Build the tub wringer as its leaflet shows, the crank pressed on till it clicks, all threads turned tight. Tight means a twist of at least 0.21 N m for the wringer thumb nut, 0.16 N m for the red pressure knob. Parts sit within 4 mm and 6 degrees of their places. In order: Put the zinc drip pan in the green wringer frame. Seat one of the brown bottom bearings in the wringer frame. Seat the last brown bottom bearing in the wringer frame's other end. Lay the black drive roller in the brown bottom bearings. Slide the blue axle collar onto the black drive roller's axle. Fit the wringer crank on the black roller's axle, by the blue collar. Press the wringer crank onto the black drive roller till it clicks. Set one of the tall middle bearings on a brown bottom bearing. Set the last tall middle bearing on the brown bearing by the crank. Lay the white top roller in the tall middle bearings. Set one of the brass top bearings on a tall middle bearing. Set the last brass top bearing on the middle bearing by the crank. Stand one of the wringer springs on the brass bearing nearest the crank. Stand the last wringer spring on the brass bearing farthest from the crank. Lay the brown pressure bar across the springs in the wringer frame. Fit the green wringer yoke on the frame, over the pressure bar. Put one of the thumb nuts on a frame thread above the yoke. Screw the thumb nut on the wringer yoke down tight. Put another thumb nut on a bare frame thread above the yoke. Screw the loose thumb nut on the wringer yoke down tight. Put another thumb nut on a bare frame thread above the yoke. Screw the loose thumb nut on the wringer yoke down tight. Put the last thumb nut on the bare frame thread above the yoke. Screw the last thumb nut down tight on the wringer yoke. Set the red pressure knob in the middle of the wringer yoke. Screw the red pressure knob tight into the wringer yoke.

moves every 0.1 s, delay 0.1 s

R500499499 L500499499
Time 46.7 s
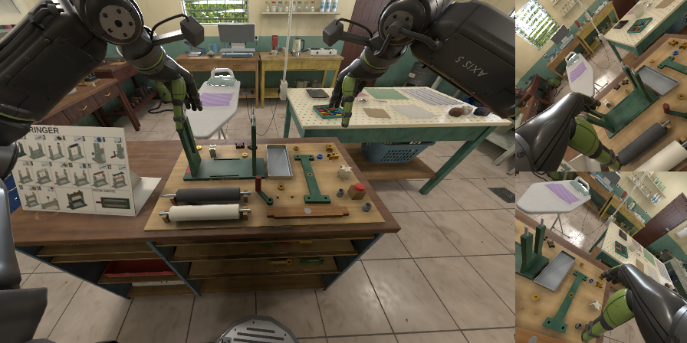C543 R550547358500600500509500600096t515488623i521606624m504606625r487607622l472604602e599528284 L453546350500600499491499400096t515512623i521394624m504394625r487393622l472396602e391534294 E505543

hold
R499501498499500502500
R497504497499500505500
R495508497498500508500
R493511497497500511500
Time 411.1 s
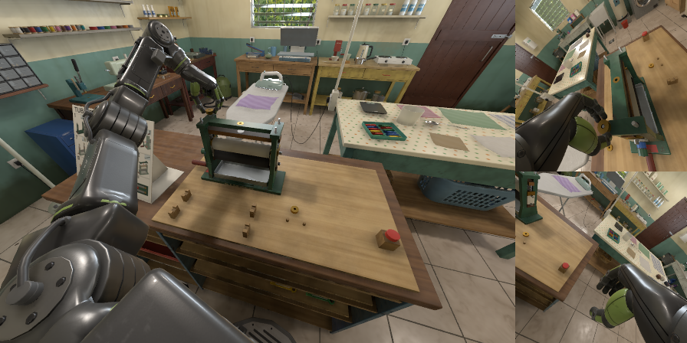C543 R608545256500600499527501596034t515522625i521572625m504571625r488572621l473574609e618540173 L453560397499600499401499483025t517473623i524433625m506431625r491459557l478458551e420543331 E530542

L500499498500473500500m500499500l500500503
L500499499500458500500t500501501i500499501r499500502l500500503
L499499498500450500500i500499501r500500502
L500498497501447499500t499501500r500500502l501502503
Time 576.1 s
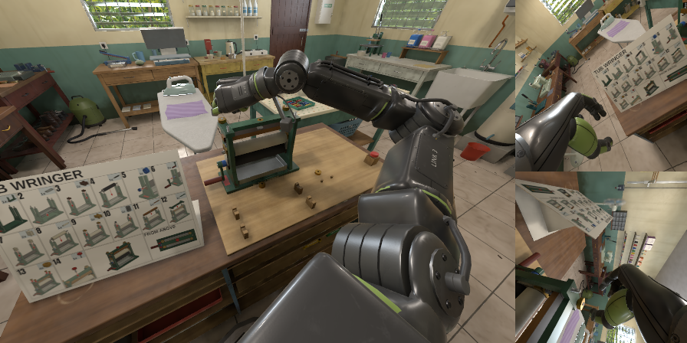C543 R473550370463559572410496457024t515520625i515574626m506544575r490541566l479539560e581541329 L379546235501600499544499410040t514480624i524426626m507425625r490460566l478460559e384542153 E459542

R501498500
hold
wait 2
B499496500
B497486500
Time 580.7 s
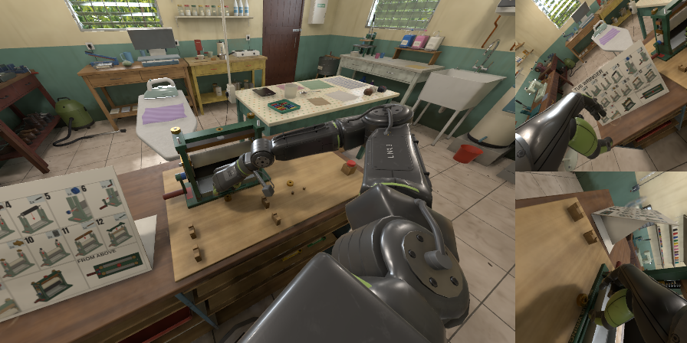C543 R469615350481589542409500458027t515518625i515576626m506544575r490541566l479539560e569546337 L379546235501600499544499410040t514480624i524426626m507425625r490460566l478460559e385542152 E459542

R504502499518500508500
R503500499516499508500
R502500500512500506500
R501499500507500503500
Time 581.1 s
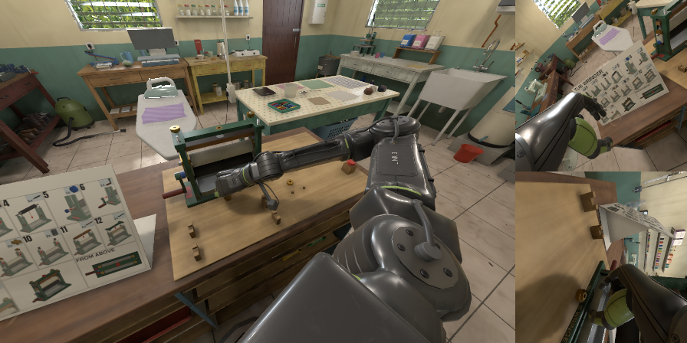C543 R469614351472574561410500457027t515518625i515576626m506544575r490541566l479539560e574551334 L379545235501600499544499410040t514480624i524426626m507425625r490460566l478460559e384541153 E459542

hold
hold
hold
R501510500
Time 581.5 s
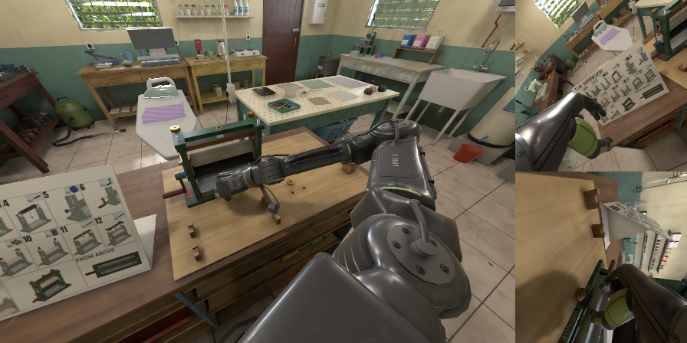C543 R469614351471572564409501458027t515518625i515576626m506544575r490541566l479539560e576553334 L379545235501600499544499410040t514480624i524426626m507425625r490460566l478460559e384541153 E459542

R500520500
R500523500
R500521500
R501513499
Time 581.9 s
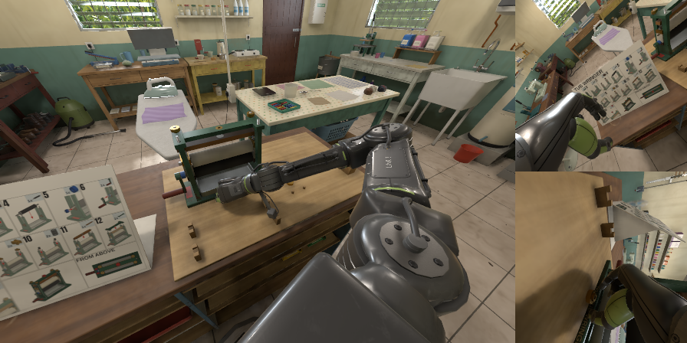C543 R469622351471572564409501458027t515518625i515576626m506544575r490541566l479539560e574556335 L379545235501600499544499410040t514480624i524426626m507425625r490460566l478460559e384541153 E459542

R501504499
hold
Rt500507500i500493500
Rt501505499i501495499
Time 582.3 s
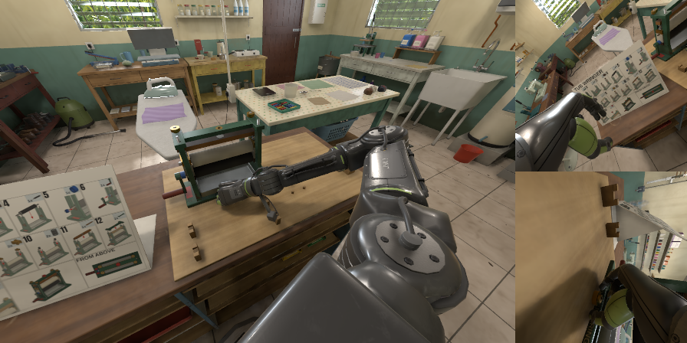C543 R469624351471571564409501457027t514517625i515576626m506544575r490541566l479539560e573558335 L379545235501600499544499410040t514480624i524426626m507425625r490460566l478460559e384541153 E459542

Rt501513498i501488498m500500498r500500498l500500498
Rt502519495i503481495m500500497r500500497
Rt502519495i503480495m500500497l501500497
Rt501515496m500500497r500500497
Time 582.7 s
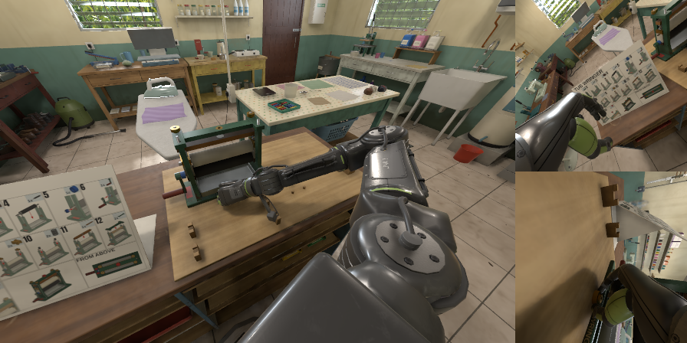C543 R469624351471571564410501457010t515529623i516566624m506543572r490541563l479539558e573558335 L379545235501600499544499410040t514480624i524426626m507425625r490460566l478460559e384541153 E459542

Ri502484495m500500497r500500497l501500497
Ri502483495m500500497
Rt502515496m500500497r500500497l500500498
R501498500t502516495i502483495m500500497l500500498
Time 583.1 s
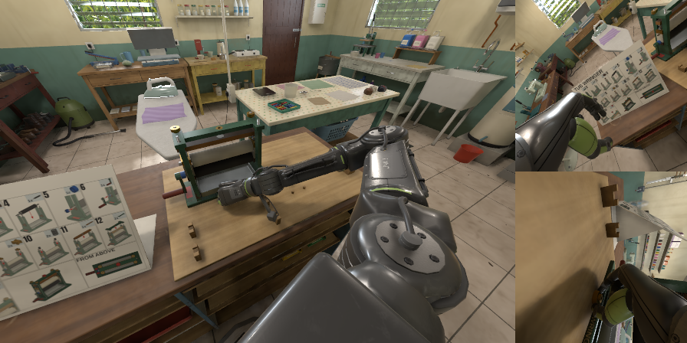C543 R469624351471571564410501457010t515529623i516565624m506544568r490540560l479539555e573558335 L379545235501600499544499410040t514480624i524426626m507425625r490460566l478460559e384541153 E459542

R501489500
R501480500499501500500t501514496i502485496m500500497r500501498l500501498
R503479496491504500500t500508498i501491498r500501498
R505483493481507499500t500505499i501493498m500501498
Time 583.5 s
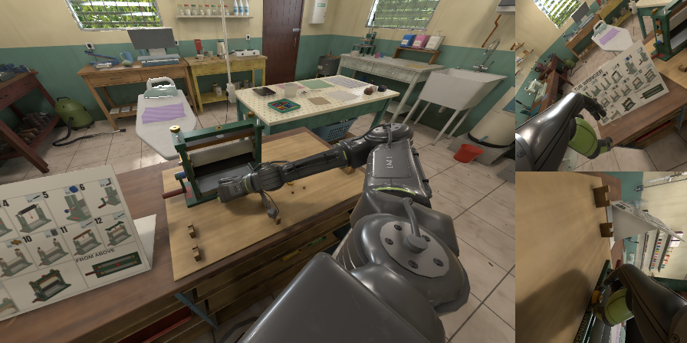C543 R469619351472573562409500459010t515529623i516565625m506544565r490541558l479540553e574556334 L379545235501600499544499410040t514480624i524426626m507425625r490460566l478460559e384541153 E459542

R507488491474510499500m500501498r499501499l500501499
R507492491471511499500t500507499i501492498
R508494491470512499500t500507499i500493499r500501499l500501499
R509495490470512498500r500501499
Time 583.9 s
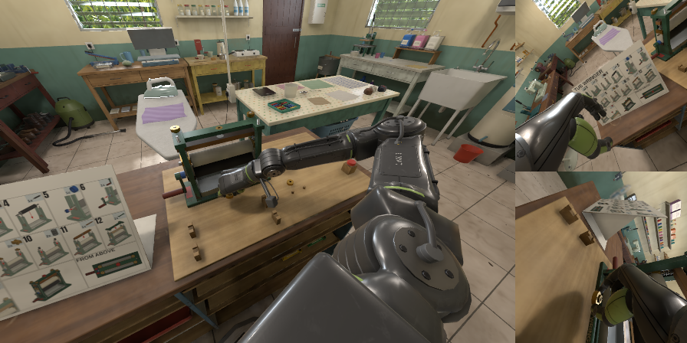C543 R472616346480592534404488475011t515528624i516565625m506545562r490542557l478541551e576551333 L379545235501600499544499410040t514480624i524426626m507425625r490460566l478460559e384541153 E459542

R509496490469512498500i501493498
R509496490469512499500t501509498i502490498
R509497490469512499500
R510497490469512499500
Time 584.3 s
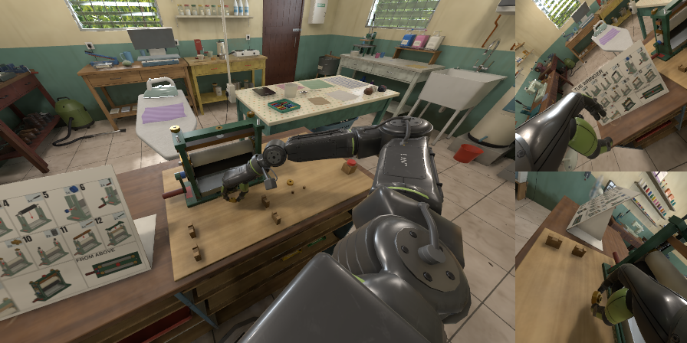C543 R476615340485599493401485499011t515529624i515565625m506545562r490543556l478542551e578551332 L379545235501600499544499410040t514480624i524426626m507425625r490460566l478460559e384541153 E459542

R510498490469512499500
R510499490470512499500
R509499490470511498500
R509500490472510498500t500508498i501492497
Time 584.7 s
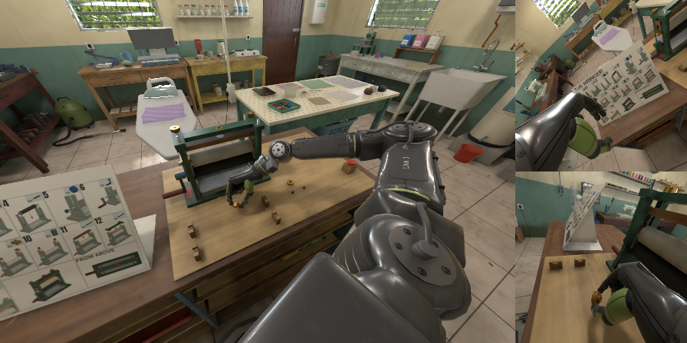C543 R480614335481586453403491523011t515529624i516565626m506545562r490543556l478542551e580553330 L379545235501600499544499410040t514480624i524426626m507425625r490460566l478460559e384541153 E459542

R507505493479508499500i501492498m500500501
R505509496487505500500r500500501
R503507497494502500500i501491498
Rt501509498r500501500
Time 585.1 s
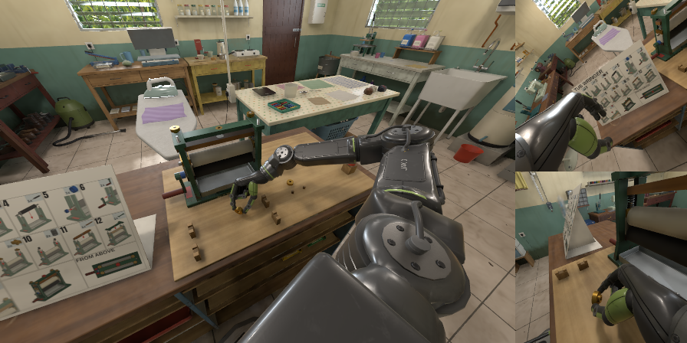C543 R482616331476571434406500534011t515529624i516565626m506544563r490542556l478542551e581555330 L379545235501600499544499410040t514480624i524426626m507425625r490460566l478460559e384541153 E459542

hold
Rt501508498
R499499500501501500500
R493501500500505500500
R487503499499510500500e496497503
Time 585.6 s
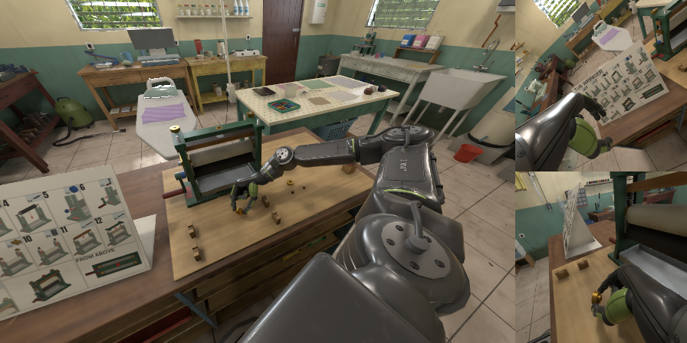C543 R482616331476571434406501535011t515529624i516565626m506544563r490543556l478542551e581555330 L379545235501600499544499410040t514480624i524426626m507425625r490460566l478460559e384541153 E459542

R482505499499514501500
R481505500499514501500t501509498i501490497
R485507499499511501500t501511498i501488497
R490507499499508501500t502513497i502487496
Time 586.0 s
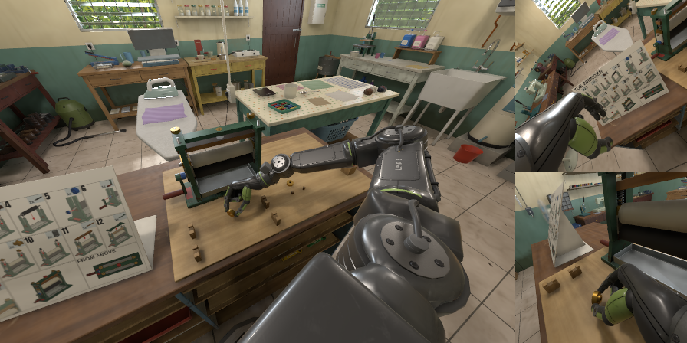C543 R475619332464570438414501550011t515529624i515565625m506544563r490543556l478542551e579556331 L379546235501600499544499410040t514480624i524426626m507425625r490460566l478460559e384542153 E459542

R495508499500505500500t501511497i501489497m500501500
R499508499t501506498i501494498
R501505500t500502500i500498500m500500499
R501502500t500499500i500501500m500499500
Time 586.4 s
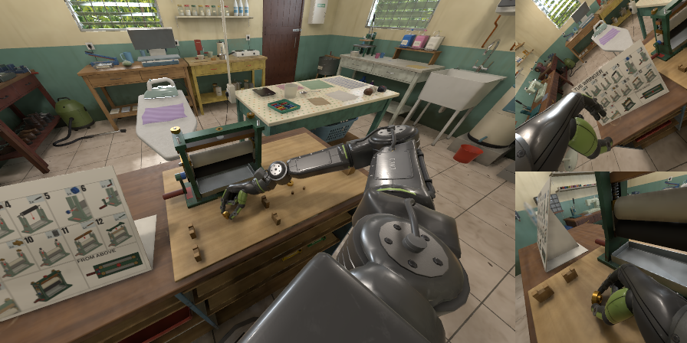C543 R472623331459569440418501557011t515529624i515565625m506545563r490543556l478542551e577556333 L379546235501600499544499410040t514480624i524426626m507425625r490460566l478460559e384542153 E459542

Rt500497500i500503500
Rt500495500i500505500
Rt500493500i500506500m500499505r500498503l500499504
Rt500495500i500504500m500498507r500499503l500499503
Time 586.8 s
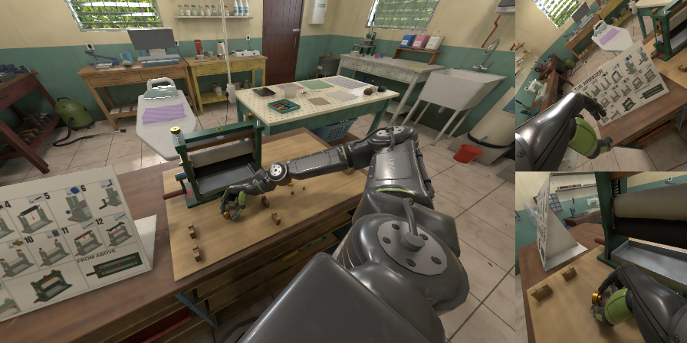C543 R472624332459569440418501557016t515526624i515569626m506544563r490543556l478542551e577557333 L379546235501600499544499410040t514480624i524426626m507425625r490460566l478460559e384542153 E459542

Ri500501500m500499507r500498506l501498506
Rm500501506r500499503l500499503
Rm500501504l500500503
Rr500500502l500500502
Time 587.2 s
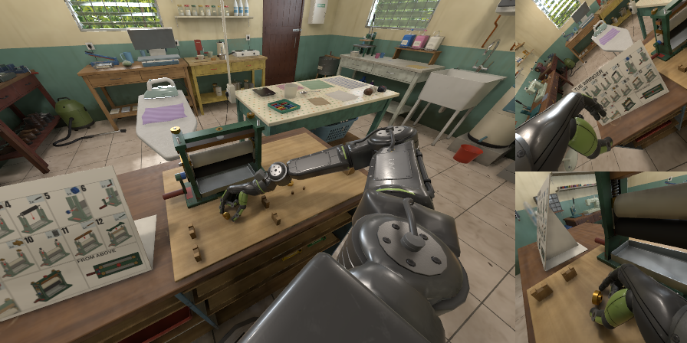C543 R472624331459569440418501557021t515521624i515573626m506543571r490541562l478539556e577557333 L379546235501600499544499410040t514480624i524426626m507425625r490460566l478460559e384542153 E459542

Rm500500502
Rr500500502
Rr500500502l501500501
R500498499505500497500
R499497498510500493500r500500502
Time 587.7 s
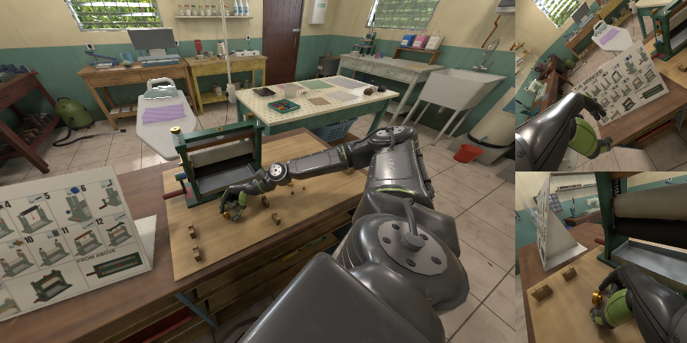C543 R472624332459569440418501557022t515521624i515573626m506543574r490541564l478539559e577557333 L379546235501600499544499410040t514480624i524426626m507425625r490460566l478460559e384542153 E459542

R498497497511500492500r500499501
R499497498510500493500e488474506
R500498498509500494500
R500498497508499494500
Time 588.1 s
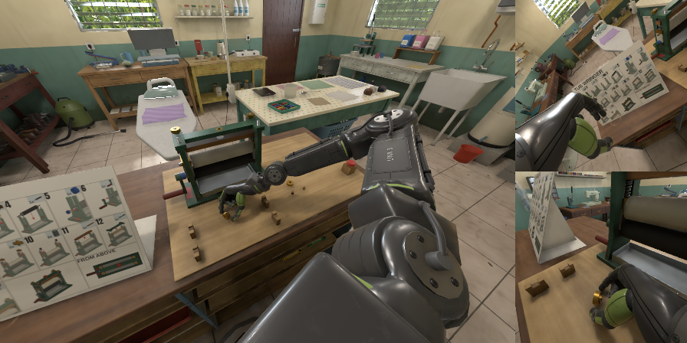C543 R471623331467581451418501557022t515521624i515573626m506543574r490540566l479539559e573547335 L379546235501600499544499410040t514480624i524426626m507425625r490460566l478460559e384542153 E459542

R499498496510499492500e499504501
R499498497513500490500e502513501
R499498498516501490500e499514502
R498497498516500490500e491509505
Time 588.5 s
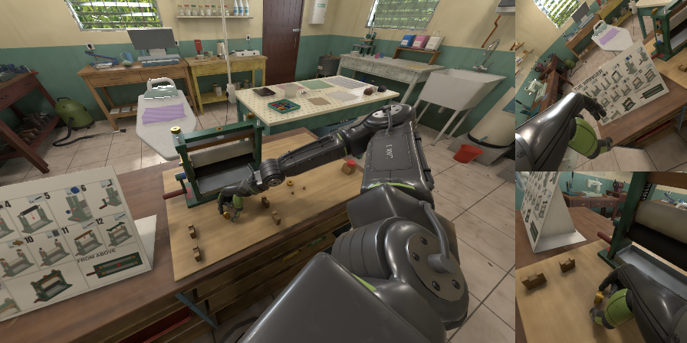C543 R471624331478591464418502557022t515521624i515573626m506543574r490540566l479539559e571547336 L379546235501600499544499410040t514480624i524426626m507425625r490460566l478460559e384542153 E459542

R498499497516500489500e485509507
R498497496516500489500
R499500496516500489500
R498498497516500490500
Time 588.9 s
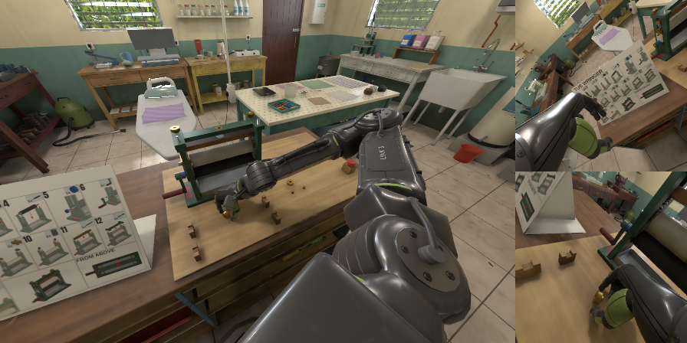C543 R471622331493599487418502557022t515521624i515573626m506543574r490540566l479539559e566548339 L379545235501600499544499410040t514480624i524426626m507425625r490460566l478460559e384541153 E459542

R498500496516500489500
R498500495516500489500
R499500496516500489500
R499500496515500489500
